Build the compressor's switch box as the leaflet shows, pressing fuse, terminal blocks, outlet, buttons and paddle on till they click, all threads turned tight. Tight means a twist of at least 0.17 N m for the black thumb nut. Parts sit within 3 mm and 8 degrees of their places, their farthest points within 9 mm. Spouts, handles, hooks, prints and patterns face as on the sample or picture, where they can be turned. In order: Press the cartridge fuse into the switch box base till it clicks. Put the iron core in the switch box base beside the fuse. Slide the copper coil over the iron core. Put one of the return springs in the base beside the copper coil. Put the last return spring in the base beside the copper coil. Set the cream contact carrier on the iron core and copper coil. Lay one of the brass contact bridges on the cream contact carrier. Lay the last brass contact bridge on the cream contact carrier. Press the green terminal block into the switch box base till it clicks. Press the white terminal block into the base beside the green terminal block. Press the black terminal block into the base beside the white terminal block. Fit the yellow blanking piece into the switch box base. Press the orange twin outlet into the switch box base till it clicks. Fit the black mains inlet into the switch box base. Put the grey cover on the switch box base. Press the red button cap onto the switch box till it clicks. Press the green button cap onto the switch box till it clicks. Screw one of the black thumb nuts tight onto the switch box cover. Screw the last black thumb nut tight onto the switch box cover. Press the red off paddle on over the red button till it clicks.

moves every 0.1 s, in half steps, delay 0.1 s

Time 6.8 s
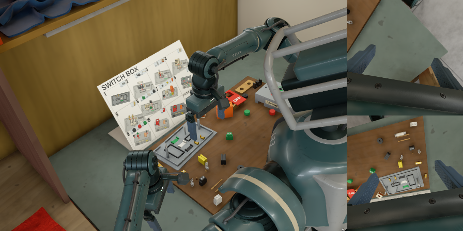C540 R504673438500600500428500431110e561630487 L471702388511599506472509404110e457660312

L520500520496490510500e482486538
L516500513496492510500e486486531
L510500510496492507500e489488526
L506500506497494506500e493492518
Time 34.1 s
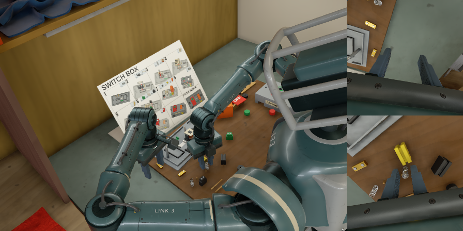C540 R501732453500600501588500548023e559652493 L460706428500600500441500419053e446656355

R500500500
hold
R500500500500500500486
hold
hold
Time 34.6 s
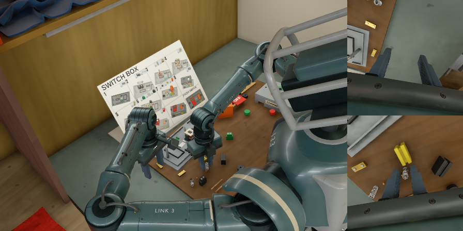C540 R501732453500600500588500547017e559652493 L460706428500600500441500419053e446656355

hold
R500500500500500500497
hold
R500488500
R500466500
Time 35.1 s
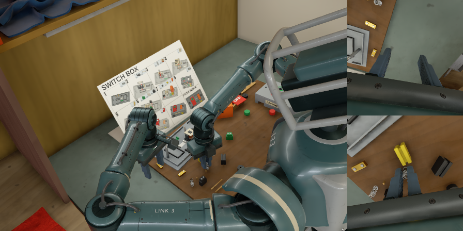C540 R501732453500600500588500547010e559652493 L460706428500600500441500419053e446656355

R496448510500498500500
R492442523500496500500
R481446545500490500500
R470456571500484500500
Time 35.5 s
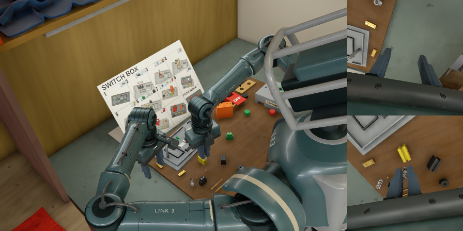C540 R499721457500600500587500550010e561647494 L460706428500600500441500419053e446656355

R464468591500480500500
R460480598500478500500e501500501
R460490598501478499500
R460496598501478499500
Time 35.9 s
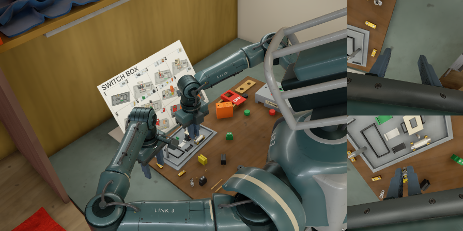C540 R491714477500600500578500562010e563646495 L460706428500600500441500419053e446656355

R463504590500478500500
R468510578501480501500
R475516560501486501500
R485520536501492501500
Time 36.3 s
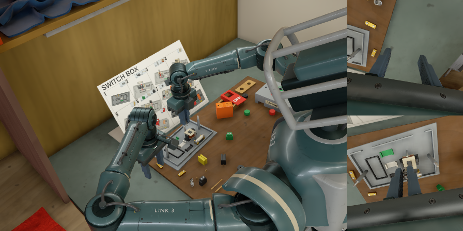C540 R485715495501600500568500573010e559651492 L460706428500600500441500419053e446656355

R492518517
hold
hold
hold
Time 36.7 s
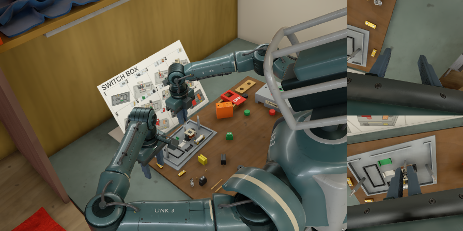C540 R483718499500600500566500575010e557654491 L460706428500600500441500419053e446656355

R500504500
R500512500
R501524499
R501532499
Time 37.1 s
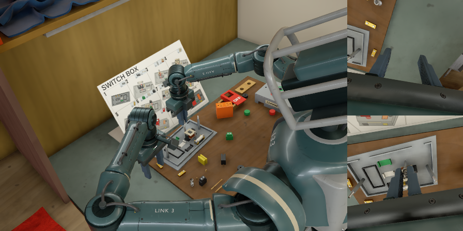C540 R483721499500600500566500575010e557655491 L460706428500600500441500419053e446656355

R500536500499498499500
R499538499
R499534499500500500500
R500526500
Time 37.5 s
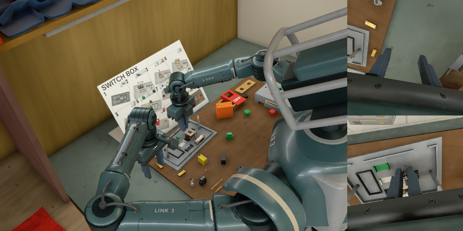C540 R483728499501600500566500575010e556658491 L460706428500600500441500419053e446656355

R500514500
hold
hold
hold
R500500500500500500506 L500500500500500500470
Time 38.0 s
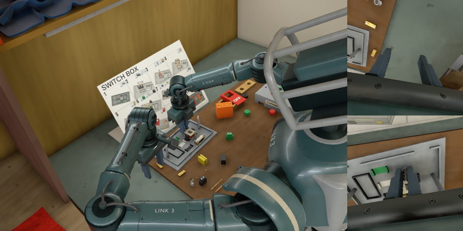C540 R483731499501600500566500575010e556660490 L460706428500600500441500419053e446656355

hold
hold
hold
hold
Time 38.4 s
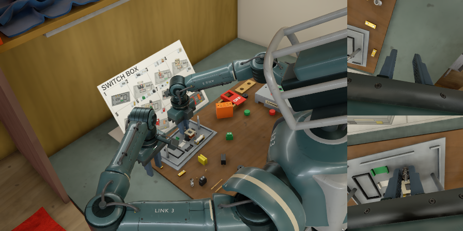C540 R483731499501600500566500575016e556660490 L460706428500600500441500419027e446656355

hold
R500486500 L511500503500498500500
R500464500 L530498507
R507444501500498500500 L554502511500496500500
